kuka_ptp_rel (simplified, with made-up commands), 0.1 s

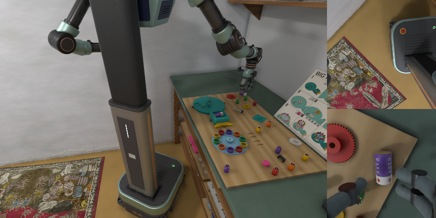R joints 16 31 53 31 -74 10, 453 -510 67, 0 1 -100, 88 -47 0, 36, tips 0 -27 145, 12 26 146, -12 26 146. L joints -48 16 127 11 -77 90, 159 281 111, 0 0 -100, -17 -99 0, 126, tips 0 75 145, 12 -74 147, -12 -74 147. Torso joints 919. Base. Camera -718 -517 608, 74 40 -54, 45 -89 -4

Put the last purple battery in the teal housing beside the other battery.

R: PTP_REL {A1 0.73, A2 -0.47, A3 -1.87, A4 -0.38, A5 1.12, A6 -0.59}
R: GRIP(36.0)
L: PTP_REL {A1 -0.09, A2 -0.04, A3 0.05, A4 -0.06, A5 0.06, A6 -0.01}
SET_base({forward 0.0, left 0.0, turn_left -0.05})
